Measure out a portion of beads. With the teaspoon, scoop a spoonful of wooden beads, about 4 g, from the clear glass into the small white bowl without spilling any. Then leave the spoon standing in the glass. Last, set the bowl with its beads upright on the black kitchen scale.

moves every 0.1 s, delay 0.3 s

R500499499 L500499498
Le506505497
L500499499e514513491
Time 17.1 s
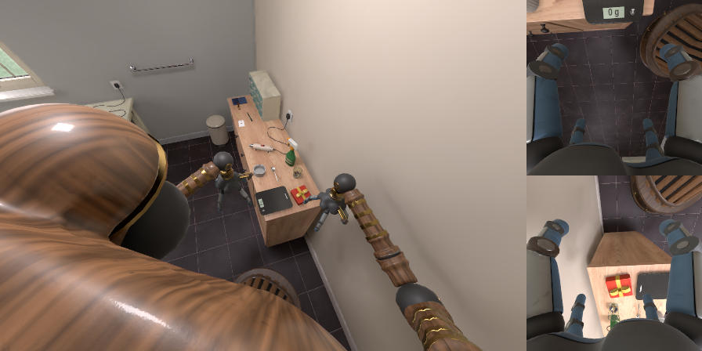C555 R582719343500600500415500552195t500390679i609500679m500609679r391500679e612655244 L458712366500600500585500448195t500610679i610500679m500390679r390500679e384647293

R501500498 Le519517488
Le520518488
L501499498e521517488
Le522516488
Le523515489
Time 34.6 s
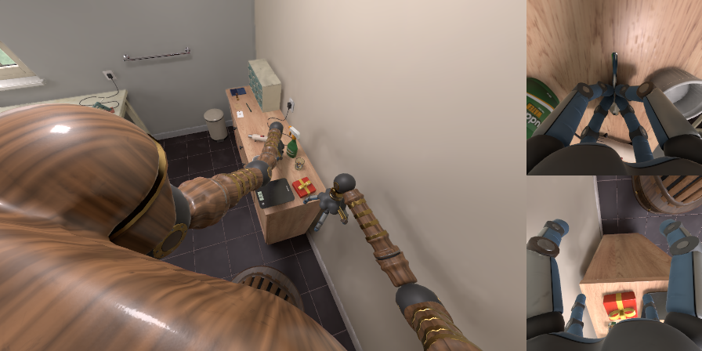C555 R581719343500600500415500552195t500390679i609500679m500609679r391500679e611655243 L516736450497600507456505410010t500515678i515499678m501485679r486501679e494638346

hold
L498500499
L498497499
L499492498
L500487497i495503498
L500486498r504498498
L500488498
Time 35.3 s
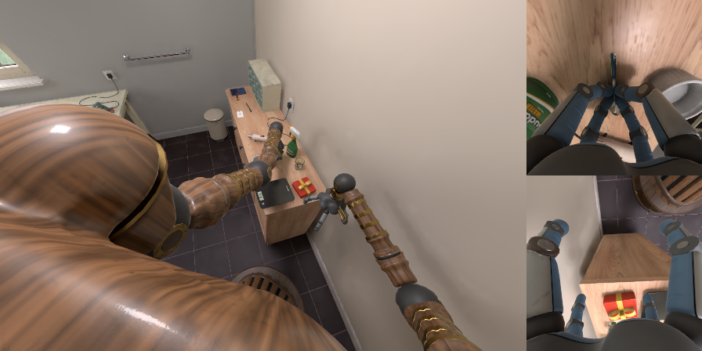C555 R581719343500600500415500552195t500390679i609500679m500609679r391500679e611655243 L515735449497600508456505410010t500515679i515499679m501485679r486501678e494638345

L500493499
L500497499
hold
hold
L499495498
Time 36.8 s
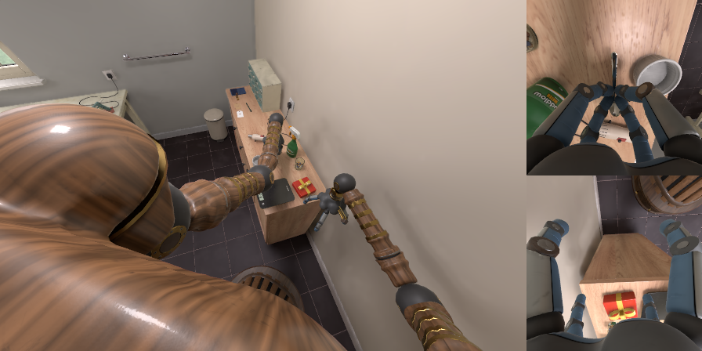C555 R581719343500600500415500552195t500390679i609500679m500609679r391500679e611655243 L512721448494600504438499422010t500515679i515500679m501485679r486501678e495640343

L487495495494523505500
L488494496494523505500
L487495495493523505500
L487495495493523505500
L488495495494523504500
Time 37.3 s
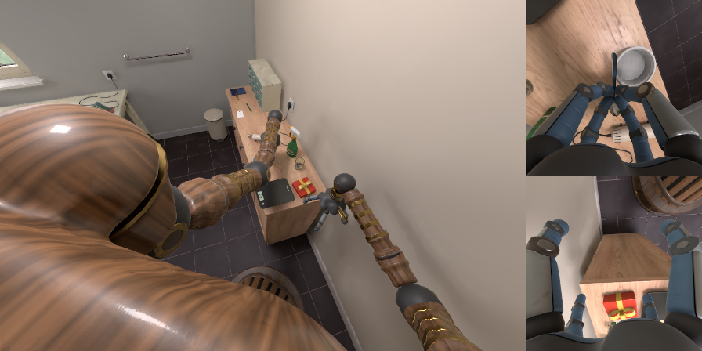C555 R581719343500600500415500552195t500390679i609500679m500609679r391500679e611655243 L505719445485599497411485457010t500515679i515500679m501485679r486500679e492638346

L487496495494523504500
L487496494494523505500
L488495495494523505500
L487495495494523505500
L487495495494523505500
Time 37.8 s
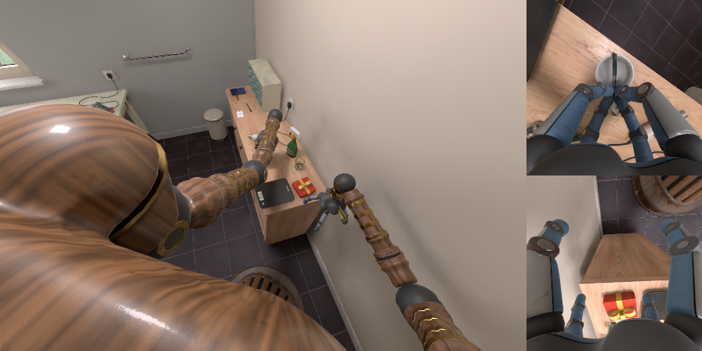C555 R581719343500600500415500552195t500390679i609500679m500609679r391500679e611655243 L497717443474596493403474503010t500514679i515499679m501485679r486500679e488639346

L488495494494523505500
L488495494494522504500
L488496495494521504500e497505495
L490496496495518504500
L493497496496515503500
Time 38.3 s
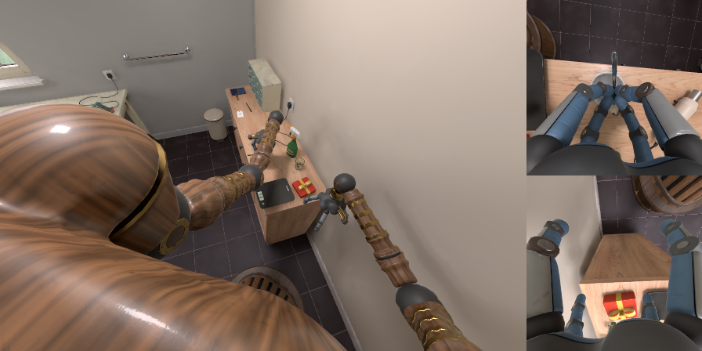C555 R581719343500600500415500552195t500390679i609500679m500609679r391500679e611655243 L490714441463593496418469548010t500514679i515499679m501485679r486500679e485644343

L494497497497510502500
L496498497498506502500
L498499498500503501500
hold
hold
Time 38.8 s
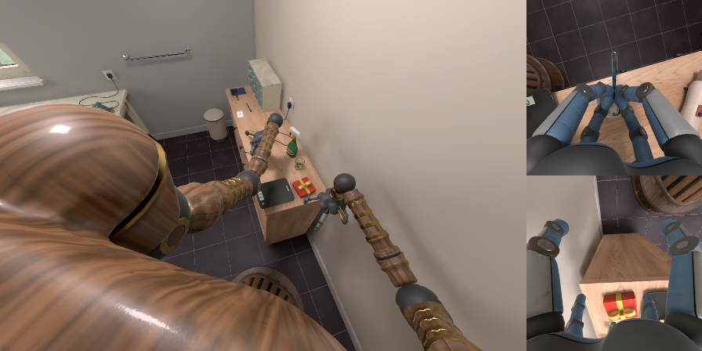C555 R581719343500600500415500552195t500390679i609500679m500609679r391500679e611655243 L485713440458591500436470571010t500514679i515499679m501485679r486500679e483648340

hold
hold
L501502498
L501506498
L502512499
L503516499
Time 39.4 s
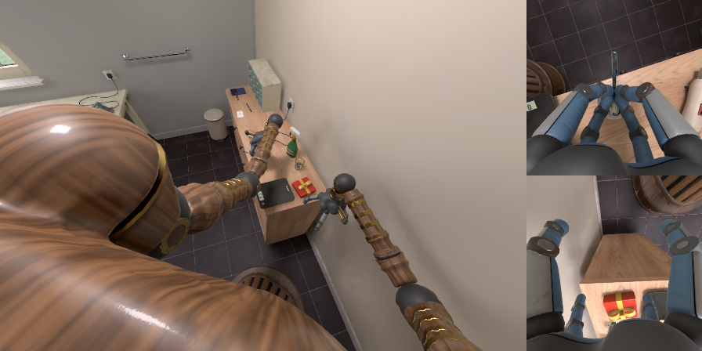C555 R581719343500600500415500552195t500390679i609500679m500609679r391500679e611655243 L485714440457590501438470572010t500514679i515499679m501485679r486500679e482648339

L503517498
L502516498
L502513498
L501509499
L501505499
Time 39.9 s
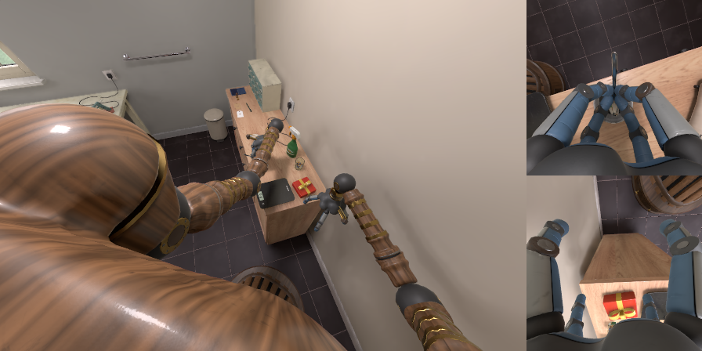C555 R581719343500600500415500552195t500390679i609500679m500609679r391500679e611655243 L487723440457590501438470572010t500514679i515499679m501485679r486500679e483647340

L501503499
hold
hold
hold
hold
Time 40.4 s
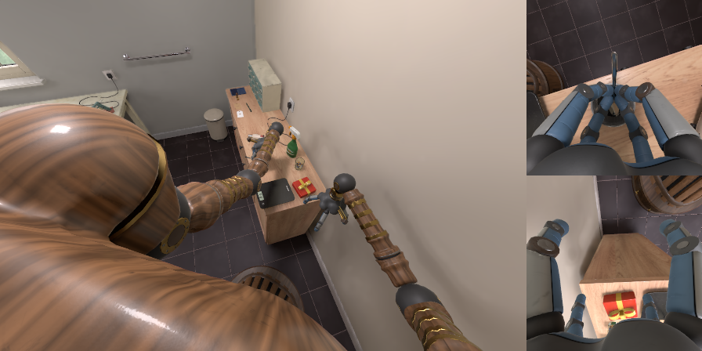C555 R581719343500600500415500552195t500390679i609500679m500609679r391500679e611655243 L487726440457590501438470572010t500514679i515499679m501485679r486500679e483646341

Lt500498499i497501498m499502499r502500499
Lt500499500i499500500m500501500r501500500
Lt500501500i501500500m500499500r499500500
Lt500502500i502500500m500498500r498500500
Lt500503500i502501500m500497500r497500500
Lt500503500i503501500m500497500r497500500
Lt500504500i504501500m500496500r496500500
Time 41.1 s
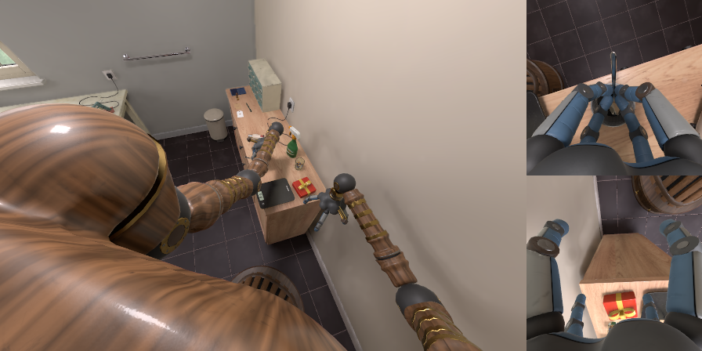C555 R581719343500600500415500552195t500390679i609500679m500609679r391500679e611655243 L487726440457590501438470572013t500516679i516499679m501483680r485501679e483646341

hold
hold
hold
Lr499499500
hold
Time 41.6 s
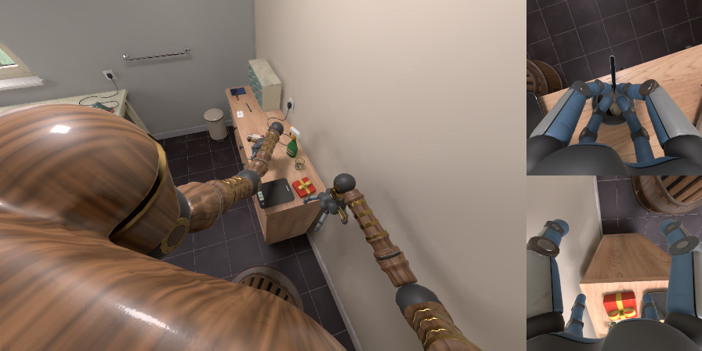C555 R581719343500600500415500552195t500390679i609500679m500609679r391500679e611655243 L487726440457590501438470572022t500520679i520500679m501479680r480500679e483646341

Lm499501499
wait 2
L499497498
L499495498
L500492498501501500500
L499491498502502500500
L498491496505503499500
L497492494509504499500
L496495492512506499500
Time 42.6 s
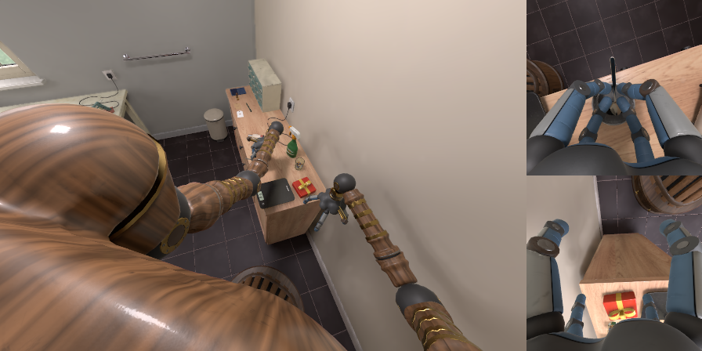C555 R581719343500600500415500552195t500390679i609500679m500609679r391500679e611655243 L487724440458591503439469573021t500521679i520500679m500480679r480500679e483648339

L495496492514507498500
L494498491516508498500
L493499491517509498500
L493499492516509498500
L493500493516508498500
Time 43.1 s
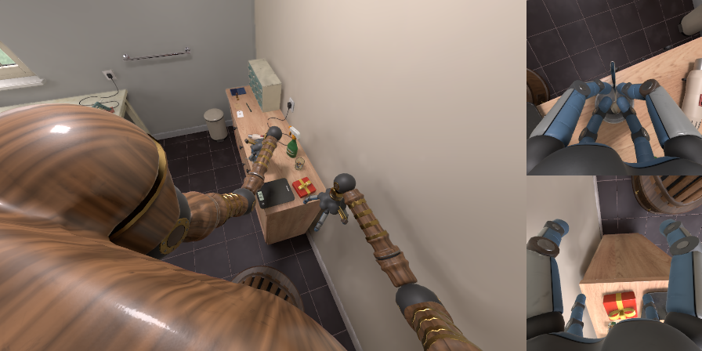C555 R581719343500600500415500552195t500390679i609500679m500609679r391500679e611655243 L485721438462589525445456571021t500521679i520500679m500480679r480500679e475663319

L492501494517508498500
L491502494517509498500
L490502494517509498500
L489502494517509498500
L488502495517509498500
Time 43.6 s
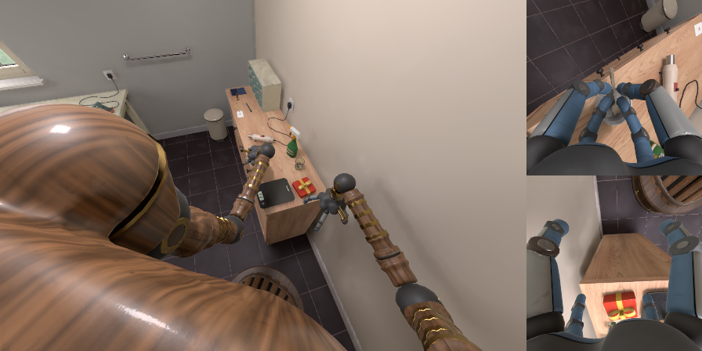C555 R581719343500600500415500552195t500390679i609500679m500609679r391500679e611655243 L482721436472578557454437563021t500521679i521500679m500480679r480500679e464672296

L489503495517508498500
L491503496515507498500
L492502496513507499500
L494502497509505499500
L496501497506503499500
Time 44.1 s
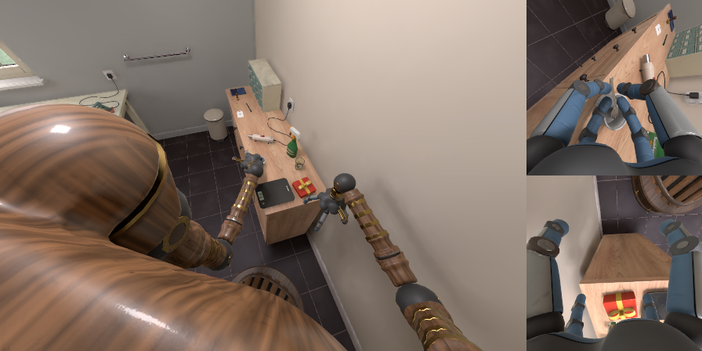C555 R581719343500600500415500552195t500390679i609500679m500609679r391500679e611655244 L477721434486557581460422548021t500521679i521500679m500480679r480500679e455675277

hold
hold
L500499499
hold
Lt500502500i502500500m500497500r497500500
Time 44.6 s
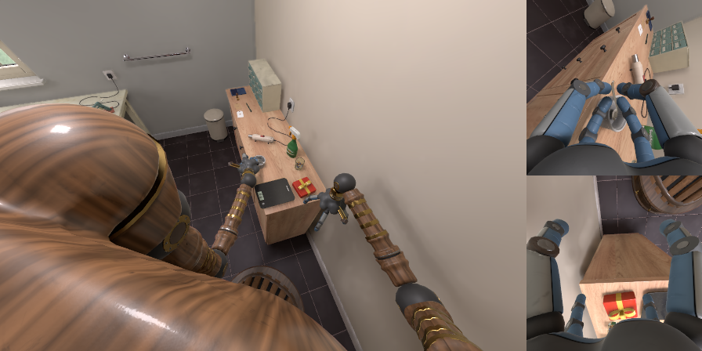C555 R581719343500600500415500552195t500390679i609500679m500609679r391500679e611655244 L475722434492547588462417541021t500521679i521500679m500480679r480500679e453675272

L499499500500499500500t500504500i504500500m500495500r496500500
L498500501501498500500
L498500503501496500500
L497501504500495500500
L497502505499496500500
L497502506500497500500
L498502507
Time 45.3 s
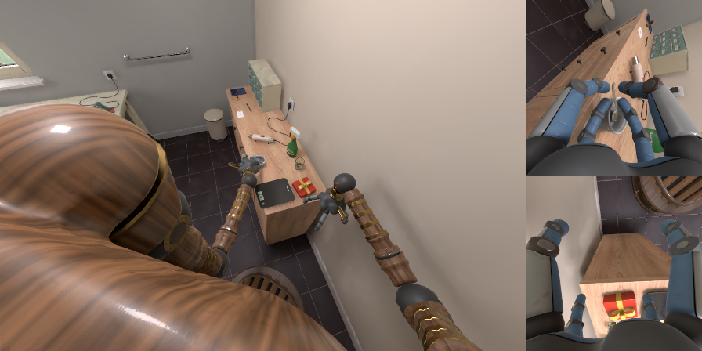C555 R581719343500600500415500552195t500390679i609500679m500609679r391500679e611655244 L474722435488546588460417539029t500524679i524500679m500475679r476500679e454675274

L498504506
L498502505
L499501503
hold
hold
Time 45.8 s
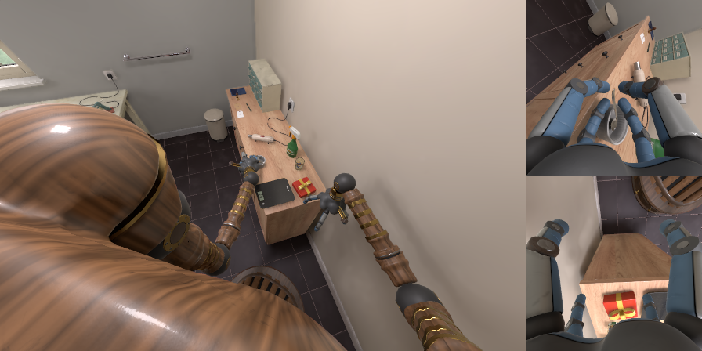C555 R581719343500600500415500552195t500390679i609500679m500609679r391500679e611655244 L473725439485547587459417537030t500524679i524500679m500475679r476500679e456675278

hold
Lt500495500i494500500m500505500r506500500
hold
Lt500495500i494500500m500505500
Lt500495500i493500499m500505500r506500499
Lt500495500i494500499m500505500r506500499
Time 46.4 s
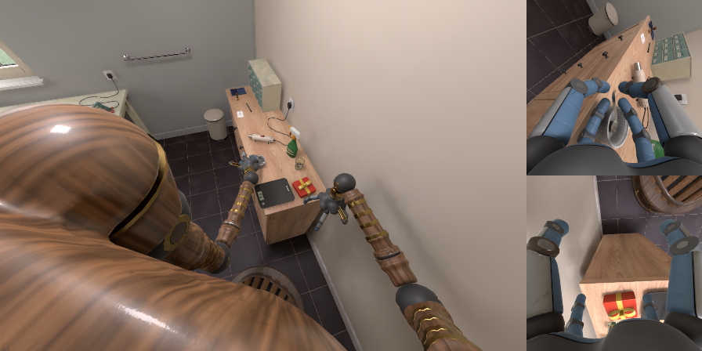C555 R581719343500600500415500552195t500390679i609500679m500609679r391500679e611655244 L473725439485547587459417538026t500522679i522500680m500477679r478500679e456675278

Lt500495500i494500500m500505500r506500500
Lt500495500i494500500m500506500r505500500
Lt500495500i494500500m500506500r505500500
Lt500499499i499500499m500504499r500500499
Lt500495496i491500494m500507495r509500495
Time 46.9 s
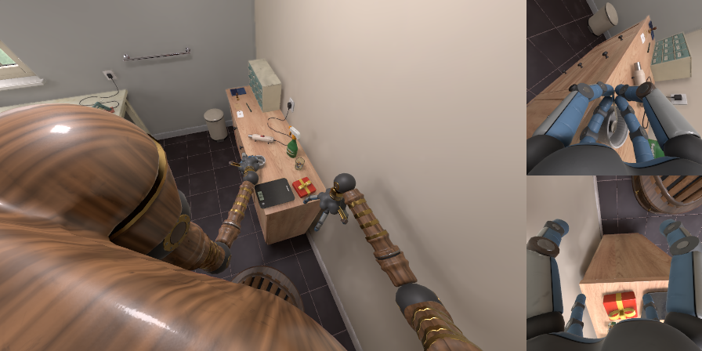C555 R581719343500600500415500552195t500390679i609500679m500609679r391500679e611655244 L473725439485547587459417538011t500515679i514500680m500484679r485500679e456675278

Lt500490493i485500490m500513491r515500490
Lt500487492i481500488m500517489r520500488
hold
Lt500489494i483501490r517500490
hold
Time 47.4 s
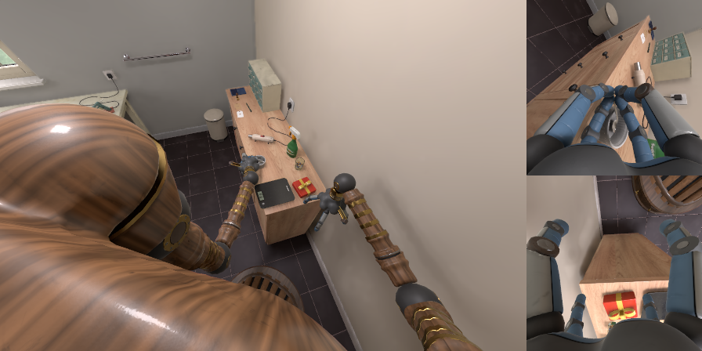C555 R581719343500600500415500552195t500390679i609500679m500609679r391500679e611655244 L473725439485547587459417538005t500512678i511500678m500487678r488500678e456675278

hold
L500497499
L500495499
L500492499
L500488499
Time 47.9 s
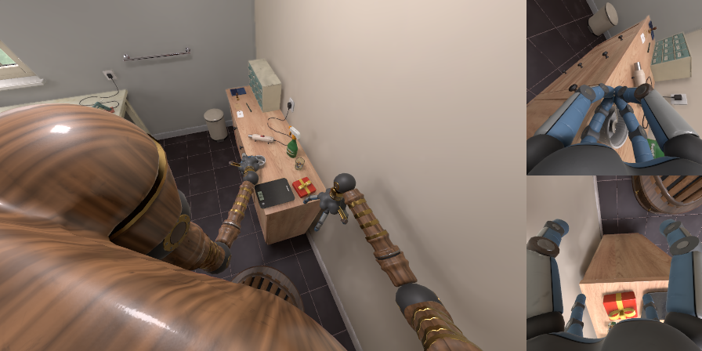C555 R581719343500600500415500552195t500390679i609500679m500609679r391500679e611655244 L473725439485547587459417538004t500512678i511499678m500488678r489500678e456675278

L501482499
L503477499500501501500
L510473499501503503500
L516472498503505505500
L525472498504508508500
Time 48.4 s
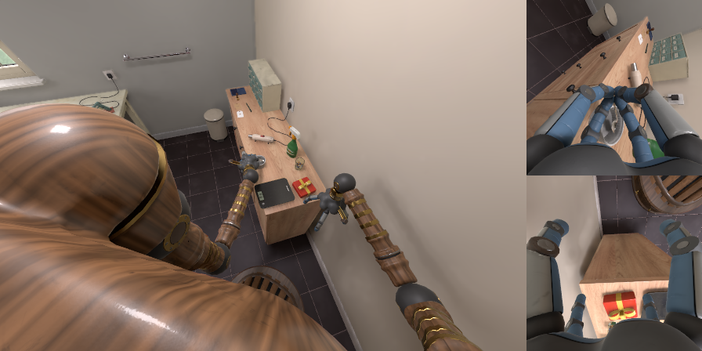C555 R581719343500600500415500552195t500390679i609500679m500609679r391500679e611655244 L473718439485547587459417538005t500512678i511500678m500488678r489500678e455675277

L533473497505510510500
L540476497506511512500
L544480497506513513500
L547482497507515514500
L548483497508515515500i483502490r517499490
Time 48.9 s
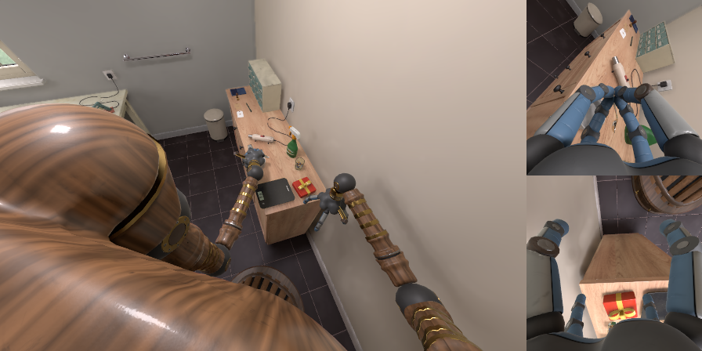C555 R581719343500600500415500552195t500390679i609500679m500609679r391500679e611655244 L487703439492539592477410537005t500512678i511500678m500488678r489500678e456675277

L549485497508515515500
L550486496507515515500
L548488496507515515500
L549490497507516515500
L548493497507515514500
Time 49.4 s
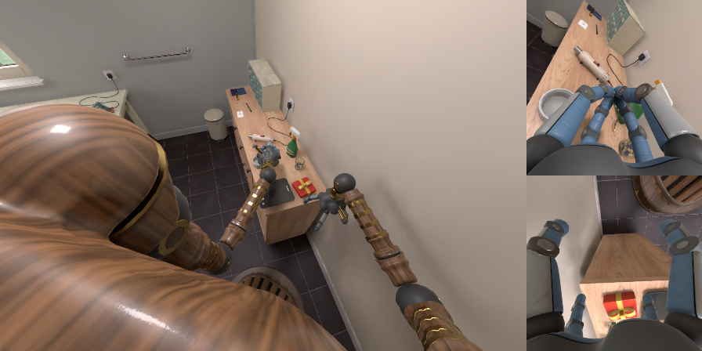C555 R581719343500600500415500552195t500390679i609500679m500609679r391500679e611655244 L514694438508527596513404526005t500512678i511500678m500488678r489500678e458675279

L545494497506514513500
L539496497505513512500
L531496498505510509500
L521499498503507506500
L513498499502505504500
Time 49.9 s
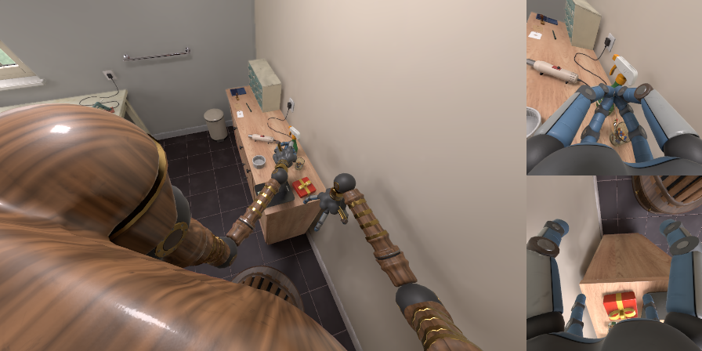C555 R581719343500600500415500552195t500390679i609500679m500609679r391500679e611655244 L541690437528520594544411506005t500512678i511500678m500488678r489500678e462674285

L506499499501503502500
hold
hold
hold
L497503499502499498500
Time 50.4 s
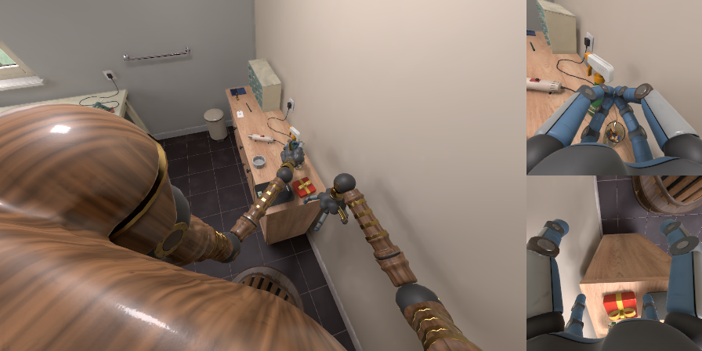C555 R581719343500600500415500552195t500390679i609500679m500609679r391500679e611655244 L550689436536519592553415497005t500512678i511500678m500488678r489500678e464674287

L496508498504499497500
L497514497
L499518498501500499500i483503490m499516491
L499518499
L499516499
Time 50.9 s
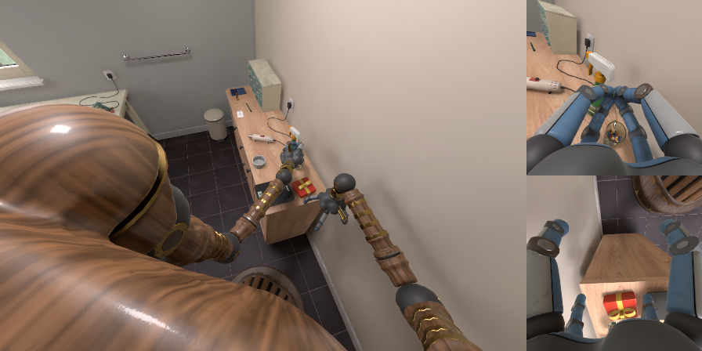C555 R581719343500600500415500552195t500390679i609500679m500609679r391500679e611655244 L550692436535515592551414495005t500512678i511500678m500488678r489500678e463674286

L500514499
L500511499
L499509499
L499510499
L498509500499500499500
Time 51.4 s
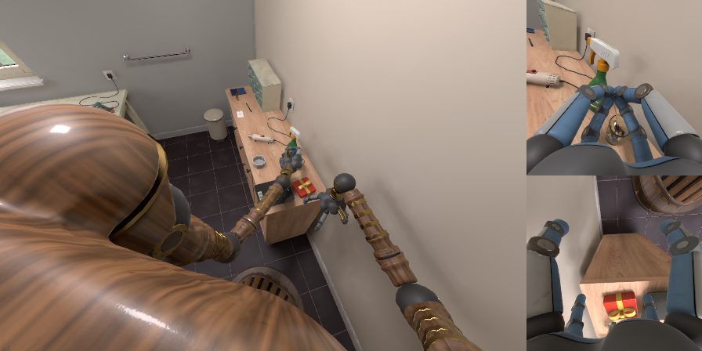C555 R581719343500600500415500552195t500390679i609500679m500609679r391500679e611655244 L549701436535514592550414494004t500512678i511500678m500488678r489500678e464674287

L497508500498500496500
L495507501496500491500
L493507502495500487500
L492507502494500486500
L493508502493500486500
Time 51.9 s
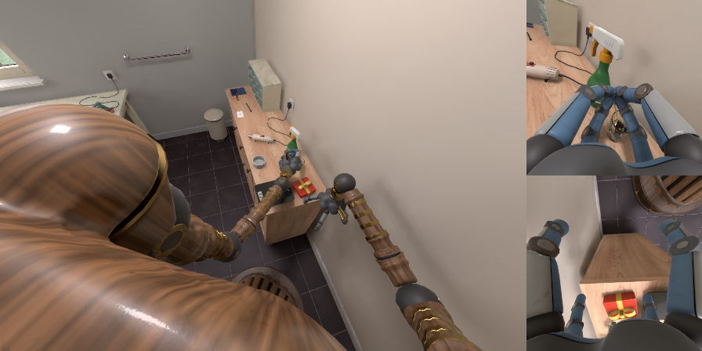C555 R581719343500600500415500552195t500390679i609500679m500609679r391500679e611655244 L549707436536515592546411496004t500512678i511500678m500488678r489500678e464674288

L495507501494500487500
L497506500495500488500
L498505500495500489500
L497503500496500491500
L495501501496500490500
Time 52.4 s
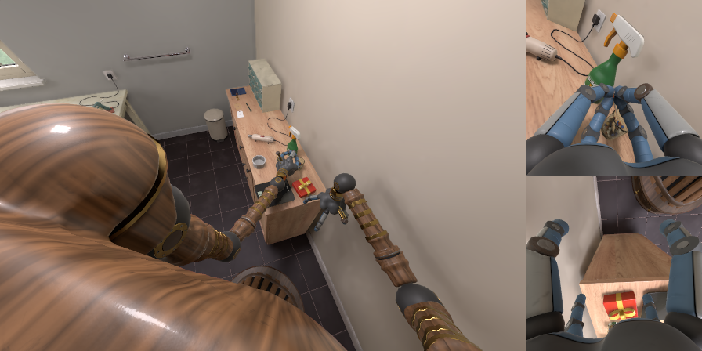C555 R581719343500600500415500552195t500390679i609500679m500609679r391500679e611655244 L546711437540515590521403507004t500512678i511500678m500488678r489500678e464674288

L493499502496500489500
L493499503497500490500
L495500501497501492500
L494500501498501493500
L495500501499501493500
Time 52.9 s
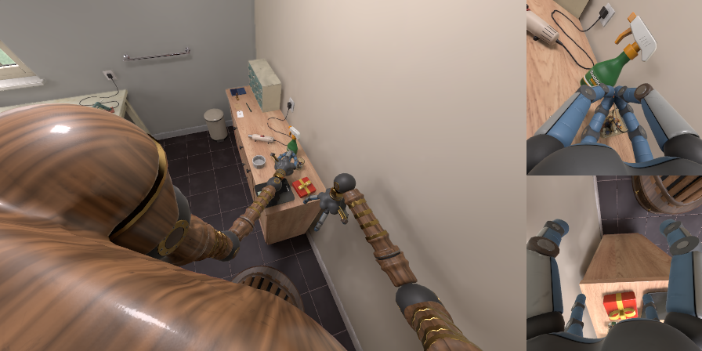C555 R581719343500600500415500552195t500390679i609500679m500609679r391500679e611655244 L543713439543515589502401515004t500512678i511500678m500488678r489500678e463674289

L495500502499501493500
L495501502498501493500
L495501501498501493500
L495501501499501493500e494498508
L496501501499502494500
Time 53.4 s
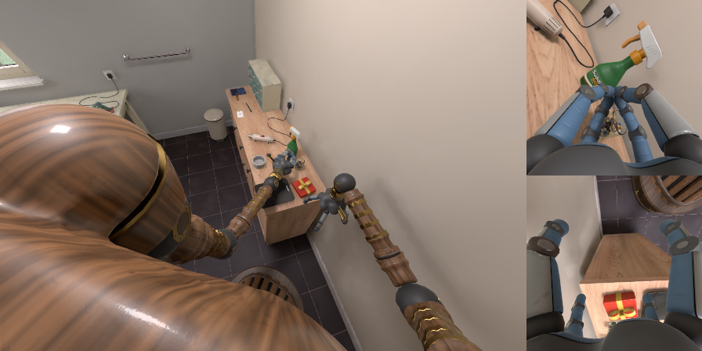C555 R581719343500600500415500552195t500390679i609500679m500609679r391500679e611655244 L541713440545513588490402519004t500512678i511500678m500488678r489500678e459673291

L496501500499502494500
L492502502499501491500
L491504503498502488500
L490505503497502488500
L490506503496501488500
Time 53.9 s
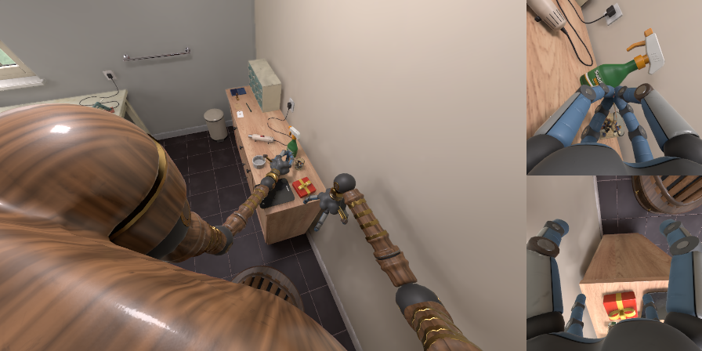C555 R581719343500600500415500552195t500390679i609500679m500609679r391500679e611655243 L539715441548509587478405522004t500512678i511500678m500488678r489500678e455673295

L494505501493499489500
L495504500489498492500
L496504499486497494500
L497502499484497495500
L498503498483497496500
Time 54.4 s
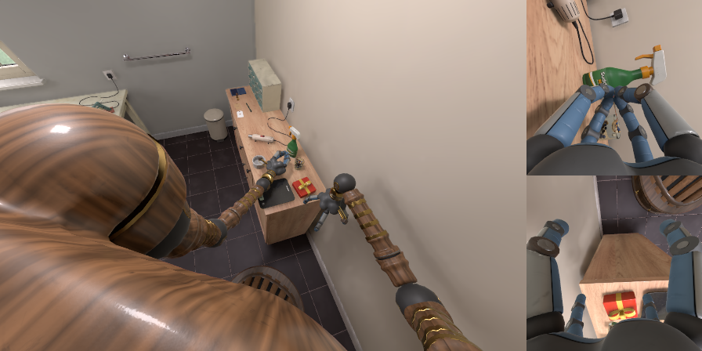C555 R581719343500600500415500552195t500390679i609500679m500609679r391500679e611655243 L535718442550506586458415531004t500512678i511500678m500488678r489500678e450672299

L497503499483498496500
L498503497484499495500
L497500498486499494500
L500501498491500493500
L500501499497500491500t500488493i483504490m498515490r516498490
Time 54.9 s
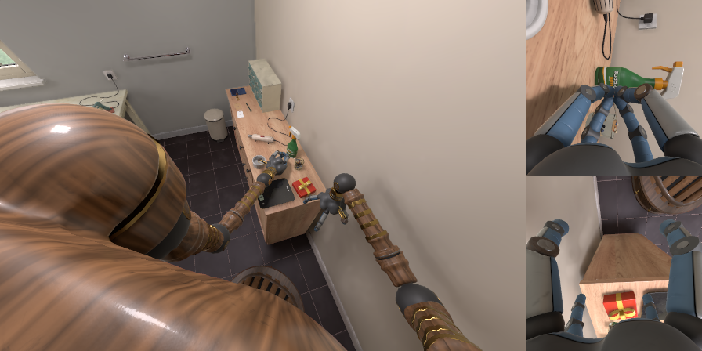C555 R581719343500600500415500552195t500390679i609500679m500609679r391500679e611655244 L533721443548528583448432552004t500512678i511500678m500488678r489500678e454673295

L501501500501500491500
L500500500503499492500
L499498500504499493500
L499498498505499494500
L498499498505499494500e475490525
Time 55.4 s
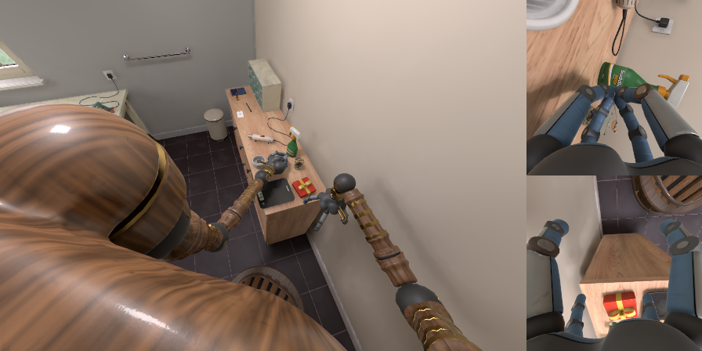C555 R581719343500600500415500552195t500390679i609500679m500609679r391500679e611655243 L534722443552528581439446558004t500512678i511500678m500488678r489500678e449672298

L500498498506500494500
L500497499508499495500
L500495499508499498500e495492519
L500493499505500504500
L498492499502501509500
